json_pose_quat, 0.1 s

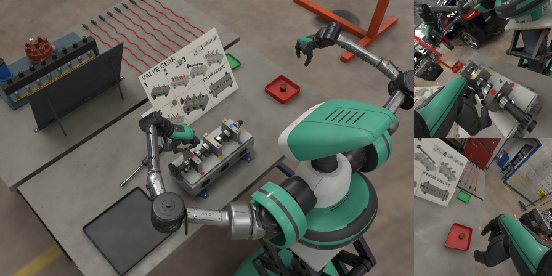R 472 -399 251, 0 0 -100, 97 -25 0, 23, tips 15 21 125, 15 73 125, 6 44 74, -10 40 66, -21 39 59. L 487 194 154, -1 0 -100, 30 95 0, 9, tips 17 -29 107, 19 -63 108, 7 -43 68, -10 -41 59, -22 -40 54. Base. Camera -263 698 1404, 47 -38 -80, -65 -76 -2
{"right": {"position": [0.472, -0.399, 0.251], "rotation": [0.000, -0.791, -0.612, 0.001], "gripper": 0.023, "thumb": [0.015, 0.021, 0.125], "index": [0.015, 0.073, 0.125], "middle": [0.006, 0.044, 0.074], "ring": [-0.010, 0.040, 0.066], "little": [-0.021, 0.039, 0.059]}, "left": {"position": [0.487, 0.194, 0.154], "rotation": [0.003, -0.150, -0.989, -0.002], "gripper": 0.009, "thumb": [0.017, -0.029, 0.107], "index": [0.019, -0.063, 0.108], "middle": [0.007, -0.043, 0.068], "ring": [-0.010, -0.041, 0.059], "little": [-0.022, -0.040, 0.054]}, "base": [0.000, 0.000, 0.000]}

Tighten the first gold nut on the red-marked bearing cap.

{"right": {"position": [0.472, -0.399, 0.250], "ring": [-0.010, 0.040, 0.065], "little": [-0.021, 0.039, 0.060]}, "left": {"position": [0.487, 0.196, 0.155], "rotation": [0.004, 0.098, -0.995, -0.001], "gripper": 0.008, "thumb": [0.017, -0.031, 0.106], "index": [0.018, -0.063, 0.108], "middle": [0.007, -0.043, 0.074], "ring": [-0.010, -0.041, 0.062], "little": [-0.022, -0.039, 0.056]}}
